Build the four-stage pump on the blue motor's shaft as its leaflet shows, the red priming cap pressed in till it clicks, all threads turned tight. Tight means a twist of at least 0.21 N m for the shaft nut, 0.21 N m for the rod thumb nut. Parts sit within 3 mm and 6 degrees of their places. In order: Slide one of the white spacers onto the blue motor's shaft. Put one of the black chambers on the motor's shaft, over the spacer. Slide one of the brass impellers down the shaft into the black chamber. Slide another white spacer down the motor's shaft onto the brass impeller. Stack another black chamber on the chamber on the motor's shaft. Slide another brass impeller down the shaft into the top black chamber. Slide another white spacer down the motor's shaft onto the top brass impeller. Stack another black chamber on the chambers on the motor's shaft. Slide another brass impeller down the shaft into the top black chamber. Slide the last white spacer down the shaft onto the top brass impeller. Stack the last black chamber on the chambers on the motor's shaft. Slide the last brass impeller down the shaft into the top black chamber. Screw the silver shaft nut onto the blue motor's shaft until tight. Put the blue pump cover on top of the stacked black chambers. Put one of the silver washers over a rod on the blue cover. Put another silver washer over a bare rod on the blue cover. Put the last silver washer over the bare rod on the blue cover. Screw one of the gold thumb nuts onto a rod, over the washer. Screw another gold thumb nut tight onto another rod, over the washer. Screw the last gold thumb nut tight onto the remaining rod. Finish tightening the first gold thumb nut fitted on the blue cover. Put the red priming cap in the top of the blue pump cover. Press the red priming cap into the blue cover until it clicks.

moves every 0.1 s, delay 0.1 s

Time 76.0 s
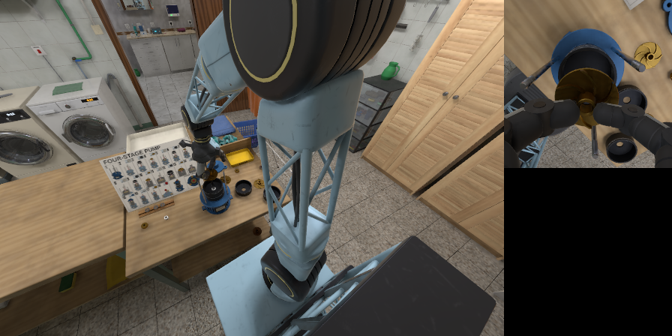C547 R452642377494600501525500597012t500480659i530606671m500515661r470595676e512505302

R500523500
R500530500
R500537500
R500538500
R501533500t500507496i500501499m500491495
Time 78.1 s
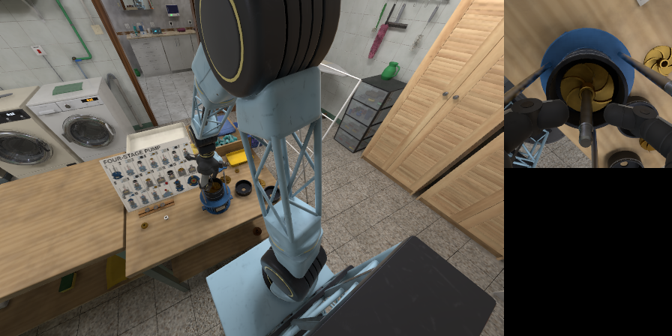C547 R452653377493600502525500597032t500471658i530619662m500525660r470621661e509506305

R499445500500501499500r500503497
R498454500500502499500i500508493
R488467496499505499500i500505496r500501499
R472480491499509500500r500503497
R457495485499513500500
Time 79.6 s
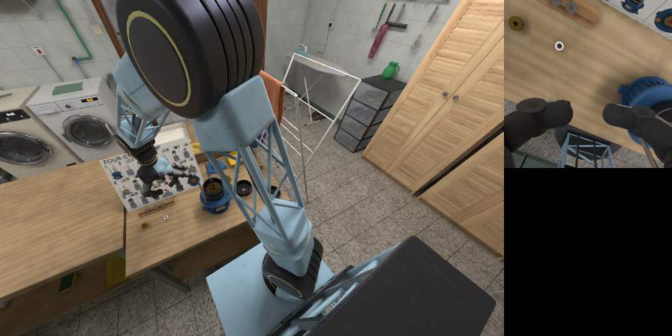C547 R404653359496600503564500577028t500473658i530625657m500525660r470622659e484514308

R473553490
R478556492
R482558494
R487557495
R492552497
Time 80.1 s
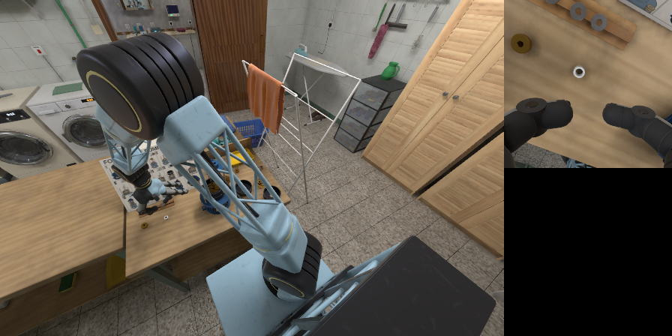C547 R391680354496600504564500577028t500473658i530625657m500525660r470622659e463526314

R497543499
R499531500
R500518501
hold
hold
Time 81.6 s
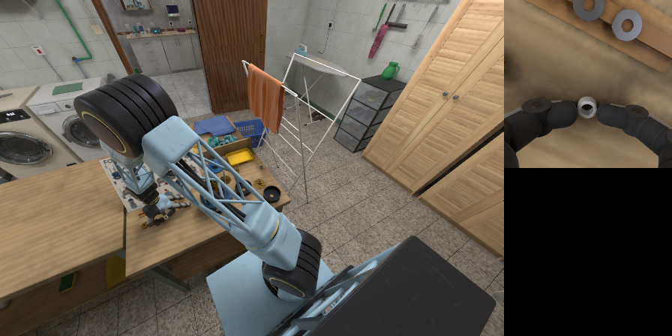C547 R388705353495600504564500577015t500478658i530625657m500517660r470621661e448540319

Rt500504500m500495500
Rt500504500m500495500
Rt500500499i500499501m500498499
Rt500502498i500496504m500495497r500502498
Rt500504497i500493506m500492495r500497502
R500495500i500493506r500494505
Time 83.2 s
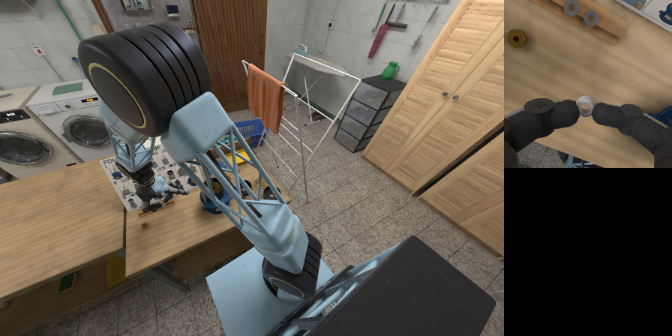C547 R397672356495600504564500577011t500479659i530601674m500514660r470607671e468522312

R538458514
R540459515i500495502r500501499
R540459515m500491496r500497502
R541461515499499499500
R542461516499496499500i500497501r500496502
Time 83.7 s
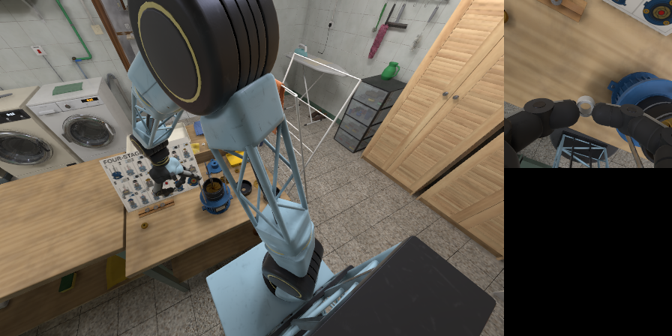C547 R416651363495600504564500577011t500479659i530597675m500514661r470606671e490511306

R543463516499491499500i500498501r500499500
R543464517500486499500
R544467517500483499500r500497501
R546471518500481499500
R544482517499482499500r500495503
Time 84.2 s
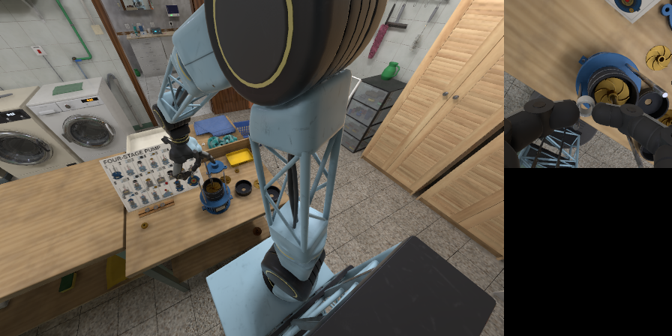C547 R440632373494600503544500590011t500479659i530595676m500514661r470601673e513504298

R537495514499485499500r500495502
R525507510499489499500
R513513505500492500500
R506512502500495500500r500498501
hold
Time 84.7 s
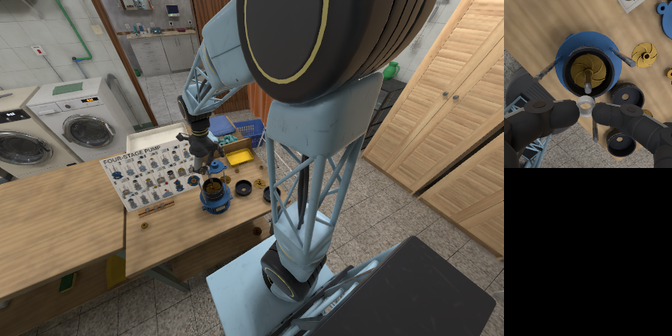C547 R452634377493600501526501596011t500479659i530595676m500514661r470596676e516504297

R500502500
hold
hold
R500508501
R501516502
R501523502
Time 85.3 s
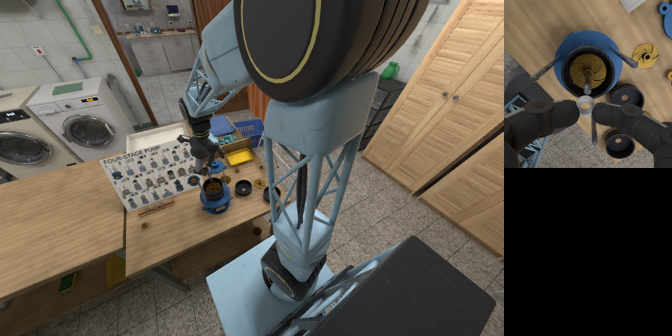C547 R452635377494600501525500597011t500479659i530595676m500514661r470595676e515504299

R501523501
R501523499
R500522499
R500524500501500500500
R500528500
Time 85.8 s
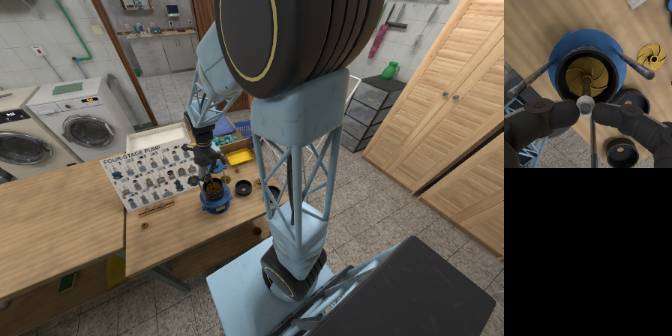C547 R452647377494600501525501597011t500479659i530595676m500514661r470595676e510506304

R500532500
R500533500t500505498m500493497
R501527500t500502499m500498499
R501518500t500499500m500501500
R500508500
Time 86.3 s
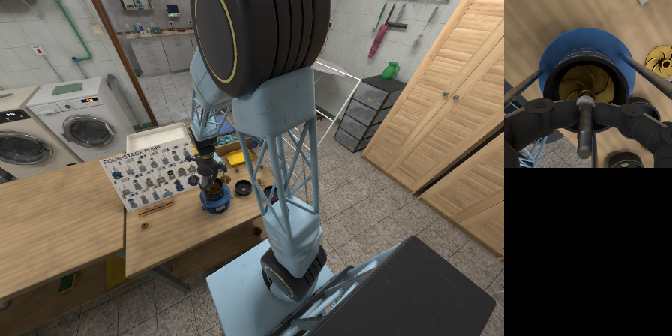C547 R452662377494600501525500597011t500479659i530595676m500514661r470595676e502509311

Rt500498500m500501500
Rt500498500m500502500
Rt500496500m500504500
Rt500494500i500512494m500508500r500512494
Rt500496499i500519489m500507499r500517491
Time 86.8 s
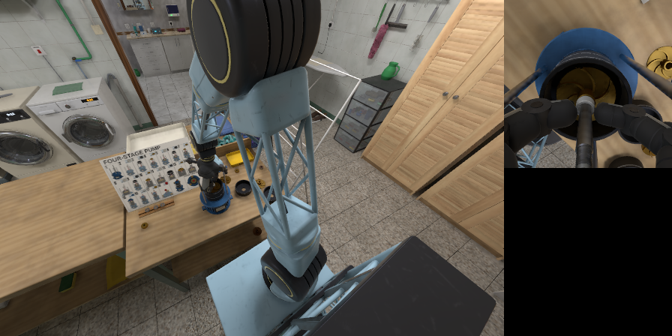C547 R452664377494600502526500597017t500476659i530595676m500517661r470595676e501509313

Rt500499499i500520488r500521487
Ri500516489r500516489
R500495500i500513490r500513490
R500486500t500501500r500509493
R500471500t500497500m500503500
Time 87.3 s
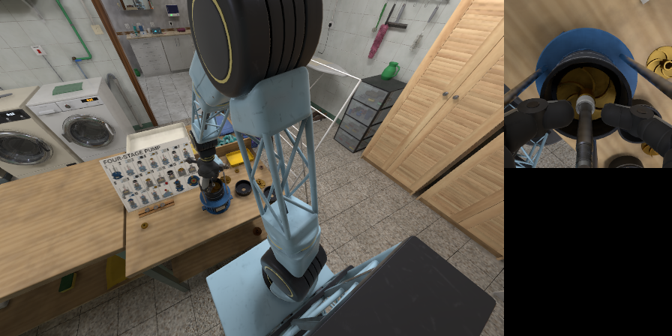C547 R452663377494600502526500597025t500474657i530621660m500523660r470620661e502509312

R500456500t500494500i500503498m500507500r500503497
R501447501t500490501m500510500r500501499
R502447500t500489503m500511503
R509456502t500488508m500511508r500503497
R522469504t500488513m500511513
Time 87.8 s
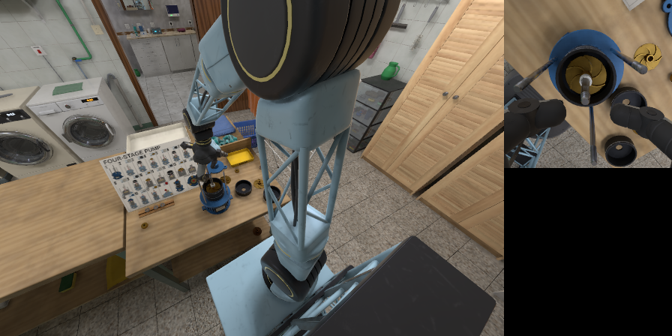C547 R453640377494600502526499597045t500465659i530625657m500534662r470622659e513505301

R537485506t500489515m500508513
R548500507t500489511m500511510
R553512507t500490506m500511506
R555519508t500489502m500512502
R553523508t500489500m500512501
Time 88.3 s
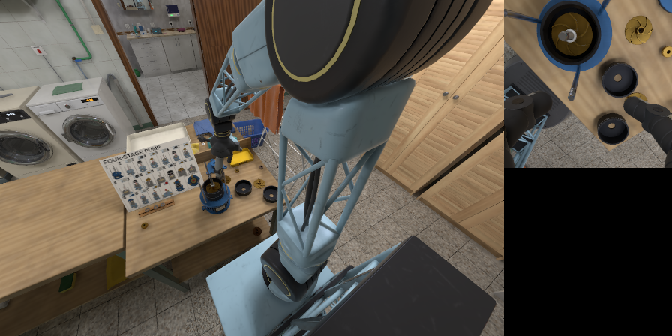C547 R474638381494600502525500597081t500447676i530625657m500551678r470622659e522503295

R551526508t500489499m500512500
R550529507t500488499m500512500
R549531507t500489500m500509500
R547533507
R546535506t500496500
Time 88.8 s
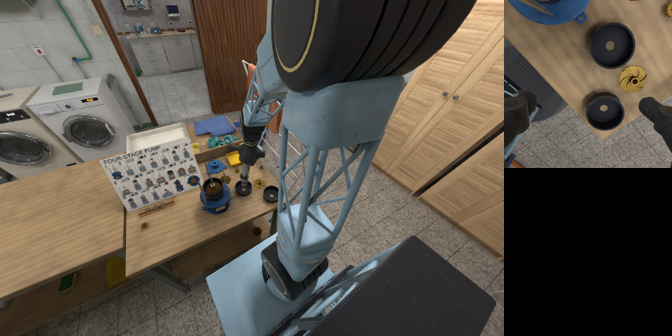C547 R499652385494600501525500597113t500431676i530625657m500568678r470622659e522504300

R544537506
R543539506500500500500
R540542506
R537544505
R531545504
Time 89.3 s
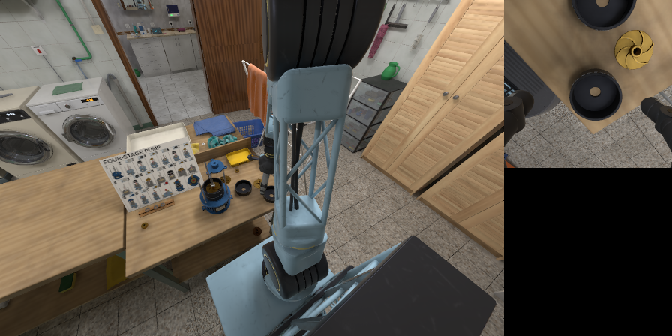C547 R520672388493600501525501597117t500429676i530625657m500569678r470622659e519508317

R523543504
R514536502
R507526501
R502515500
hold
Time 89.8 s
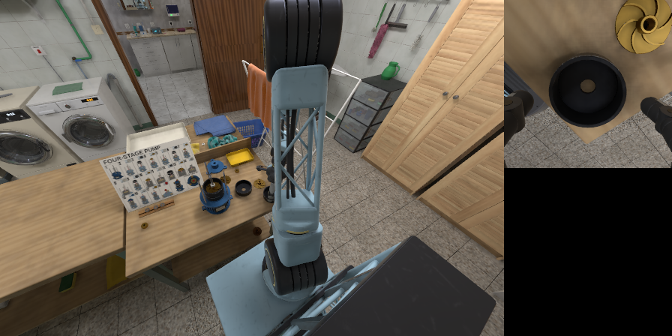C547 R529689389494600501525501597117t500429676i530625657m500569678r470622659e520516339

hold
hold
R500500500
R500501500
R501506500
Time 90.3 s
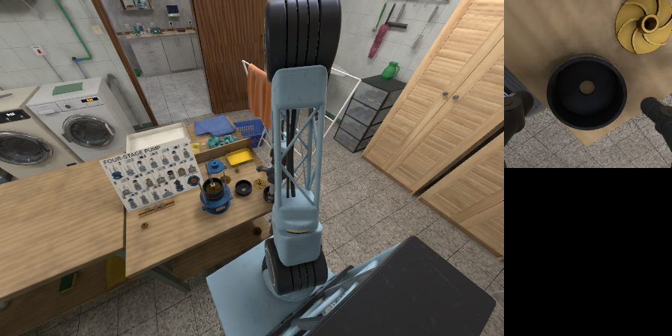C547 R529690389494600501525500597117t500429676i530625657m500569678r470622659e521517340

R502512500t500504500m500499500r500502498
R502517501t500508500m500496500
R501517500t500511500m500492500
R500515500t500510500m500490500r500503497
R500512500t500507500m500489500
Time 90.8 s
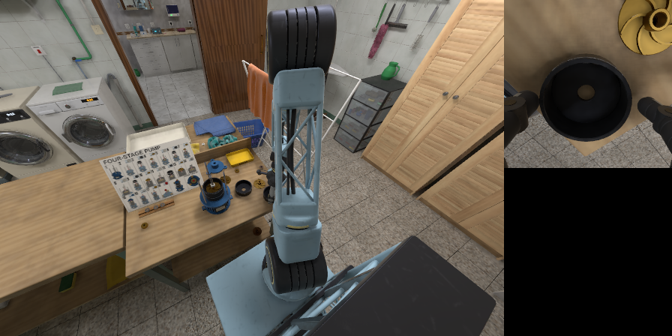C547 R530697389494600501525500597104t500436676i530625657m500564678r470621660e522520346

R500507500t500493500m500489500
R500503500t500494500m500499500
Rt500499500i500498501m500496500r500502498
Rt500507501i500494505m500491500r500499501
Rt500514500i500493506m500483499r500495504
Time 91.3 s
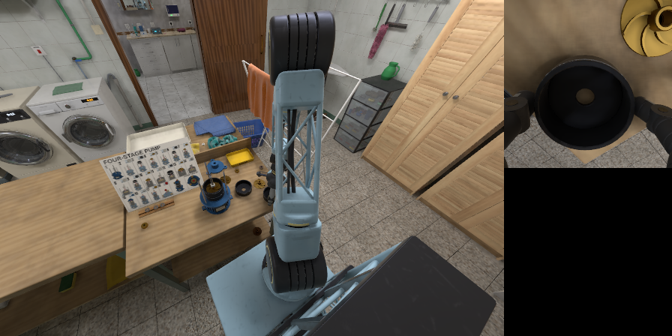C547 R530700389494600501525500597098t500435676i530623658m500556678r470620661e524522350

Ri500492506m500484499r500493506
Rt500513500i500492506m500483499r500492506
R500494500t500512500i500492506r500493505
R500484500i500492505m500483498r500495503
R500469500i500492505
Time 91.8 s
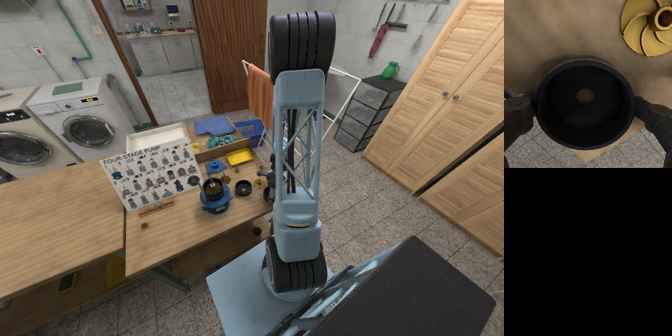C547 R530698389494600501525500597093t500438676i530612667m500554678r470608670e523522349

R501454500i500492505r500501499
R498444500i500492505
R493441499i500492505
R484443498
R476446497
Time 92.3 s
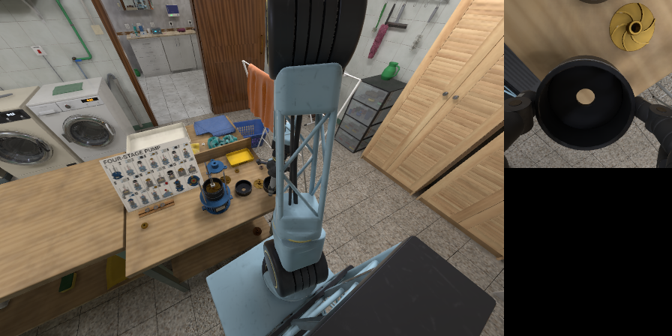C547 R528674389494600502525500597093t500438676i530600675m500554678r470603673e520511326

R468449496
R462453495i500500499
R459456494
R456458494
R454461494t500511500i500497501m500483499
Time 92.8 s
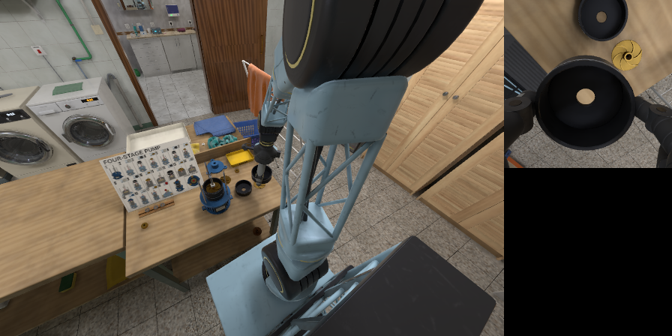C547 R511650386494600502526500597093t500438676i530598675m500555678r470603673e524504301

R452463494
R451465493
R450466493
R448470492
R447473492
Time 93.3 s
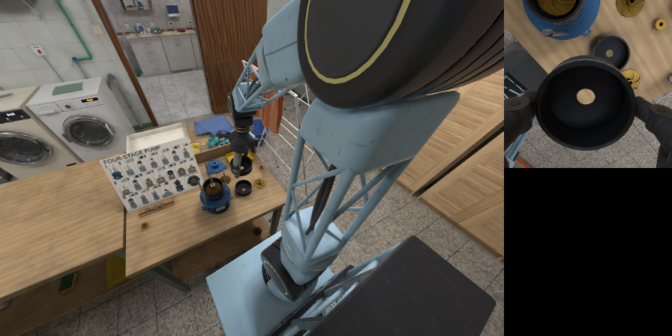C547 R486632383494600502526500597093t500438676i530595676m500555678r470603673e528503290

R445476492500500500500
R444481492
R446491493
R453504493
R467514495
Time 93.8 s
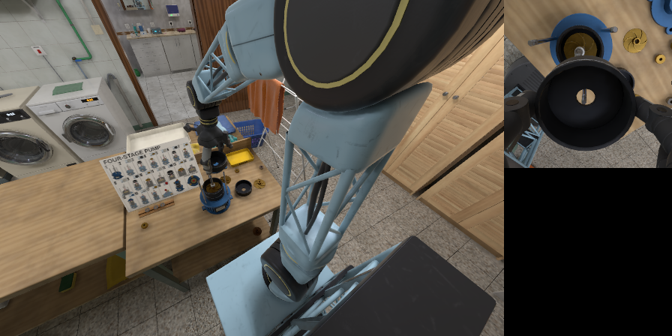C547 R459623378495600502526499597093t500438676i530595676m500555678r470603673e524503292

R483518497
R494514499
R500507500
hold
hold
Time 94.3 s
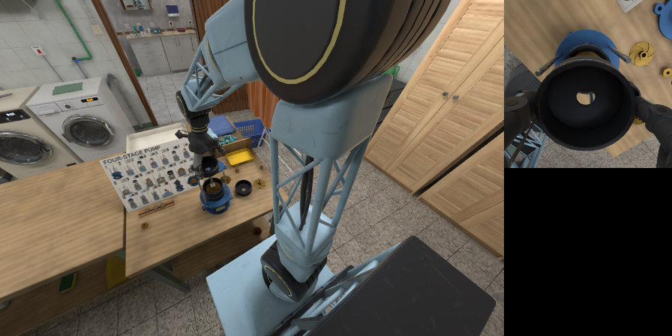C547 R452629377494600502526500597093t500438676i530595676m500555678r470603673e518504296

hold
R500508501
R499516501
R499523501
R500524500
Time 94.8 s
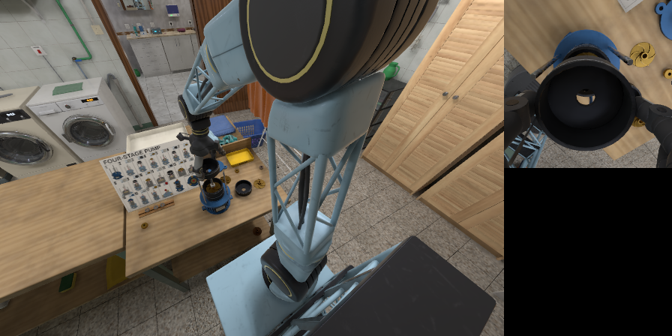C547 R452633378494600502526500597093t500438676i530595676m500555678r470603673e517504298

R501523499
R500521500
R500523499
R501527499
R500531500
